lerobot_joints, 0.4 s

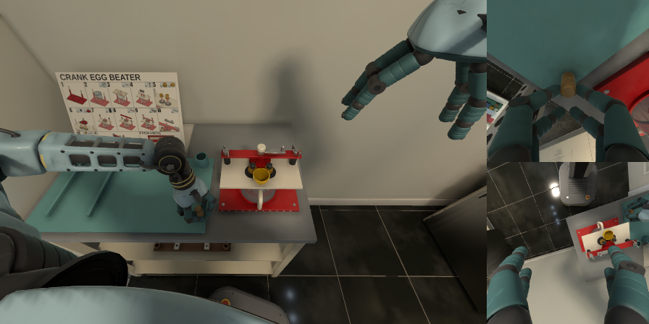R joints 152 29 -120 94 -38 95 142, 403 -118 420, 0 0 -100, 0 100 0, 112, tips 19 -66 131, 19 66 131, -19 66 131, -19 -66 131. L joints 88 75 -113 131 -93 65 27, 314 213 51, -12 -22 -97, 88 -47 0, 18, tips 19 17 130, 19 -17 130, -19 -11 128, -19 10 128. Torso joints 731. Base. Camera 125 24 585, 60 19 -78, 30 -95 0
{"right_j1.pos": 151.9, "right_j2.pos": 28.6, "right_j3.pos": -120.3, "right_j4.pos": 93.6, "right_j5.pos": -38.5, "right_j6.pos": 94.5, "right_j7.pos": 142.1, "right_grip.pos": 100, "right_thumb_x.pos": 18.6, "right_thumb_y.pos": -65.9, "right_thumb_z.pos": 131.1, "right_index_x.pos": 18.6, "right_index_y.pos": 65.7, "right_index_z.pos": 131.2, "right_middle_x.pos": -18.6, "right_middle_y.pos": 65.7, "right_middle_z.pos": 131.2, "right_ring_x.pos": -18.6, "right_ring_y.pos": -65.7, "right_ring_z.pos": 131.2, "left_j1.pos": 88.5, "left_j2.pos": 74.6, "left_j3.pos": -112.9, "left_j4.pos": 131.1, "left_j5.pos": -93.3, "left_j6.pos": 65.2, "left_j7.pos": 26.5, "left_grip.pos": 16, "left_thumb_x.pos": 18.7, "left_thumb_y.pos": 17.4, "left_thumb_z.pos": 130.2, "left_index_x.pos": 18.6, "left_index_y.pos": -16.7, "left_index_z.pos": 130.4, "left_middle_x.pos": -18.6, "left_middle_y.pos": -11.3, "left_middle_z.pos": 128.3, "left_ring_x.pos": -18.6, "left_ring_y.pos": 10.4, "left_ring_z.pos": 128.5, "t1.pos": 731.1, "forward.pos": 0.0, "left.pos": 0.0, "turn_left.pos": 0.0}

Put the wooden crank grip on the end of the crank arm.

{"right_j1.pos": 151.9, "right_j2.pos": 28.6, "right_j3.pos": -120.3, "right_j4.pos": 93.6, "right_j5.pos": -38.5, "right_j6.pos": 94.5, "right_j7.pos": 142.1, "right_grip.pos": 100, "right_thumb_x.pos": 18.6, "right_thumb_y.pos": -65.8, "right_thumb_z.pos": 131.2, "right_index_x.pos": 18.6, "right_index_y.pos": 65.7, "right_index_z.pos": 131.2, "right_middle_x.pos": -18.6, "right_middle_y.pos": 65.7, "right_middle_z.pos": 131.2, "right_ring_x.pos": -18.6, "right_ring_y.pos": -65.7, "right_ring_z.pos": 131.2, "left_j1.pos": 93.2, "left_j2.pos": 75.2, "left_j3.pos": -108.0, "left_j4.pos": 133.2, "left_j5.pos": -86.7, "left_j6.pos": 71.6, "left_j7.pos": 27.8, "left_grip.pos": 3, "left_thumb_x.pos": 18.7, "left_thumb_y.pos": 12.4, "left_thumb_z.pos": 129.2, "left_index_x.pos": 18.6, "left_index_y.pos": -9.8, "left_index_z.pos": 128.5, "left_middle_x.pos": -18.6, "left_middle_y.pos": -10.6, "left_middle_z.pos": 128.0, "left_ring_x.pos": -18.6, "left_ring_y.pos": 10.1, "left_ring_z.pos": 128.2, "t1.pos": 731.2, "forward.pos": 0.1, "left.pos": 0.1, "turn_left.pos": 0.0}
